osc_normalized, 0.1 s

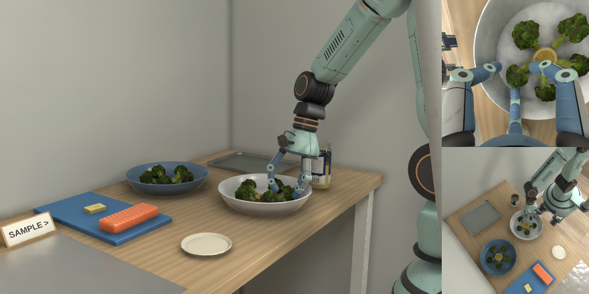R 305 15 889, 9 25 -96, 86 -50 -5, 49, tips 0 -33 147, 28 16 147, -28 16 147. Base. Camera -208 927 1238, 61 -76 -23, -78 -62 -1

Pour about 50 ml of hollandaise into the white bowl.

[-0.006, -0.028, 0.099, 0.000, 0.000, -0.034, 0.31, 0.000, 0.000, 0.000, 0.000, 0.000, 0.000, 0.000, 0.000, 0.000, 0.000, 0.000, 0.000]
